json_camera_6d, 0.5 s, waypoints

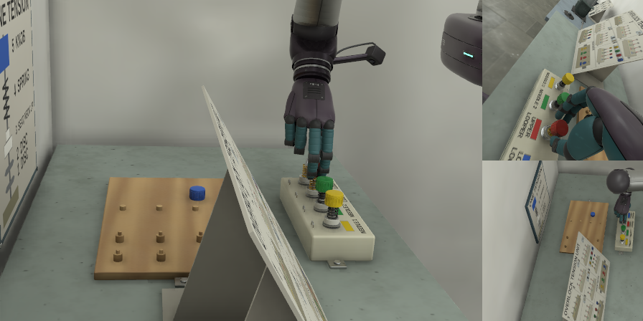R 118 10 1122, -6 95 31, -4 31 -95, 26, tips 15 26 124, 24 67 125, 6 68 125, -10 41 61, -22 40 55. Base. Camera 423, 5 -95 -30
{"arm": {"position": [0.118, 0.010, 1.122], "rotation": [0.997, 0.069, -0.021, -0.041, 0.309, -0.950], "gripper": 0.026, "thumb": [0.015, 0.026, 0.124], "index": [0.024, 0.067, 0.125], "middle": [0.006, 0.068, 0.125], "ring": [-0.010, 0.041, 0.061], "little": [-0.022, 0.040, 0.055]}, "base": [0.000, 0.000, 0.000]}

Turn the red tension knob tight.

{"arm": {"position": [0.118, 0.011, 1.122], "rotation": [0.378, -0.266, 0.887, 0.924, 0.164, -0.345], "gripper": 0.026, "thumb": [0.015, 0.026, 0.124], "index": [0.023, 0.066, 0.125], "middle": [0.007, 0.068, 0.125], "ring": [-0.010, 0.041, 0.064], "little": [-0.021, 0.040, 0.059]}, "base": [0.000, 0.000, 0.000]}
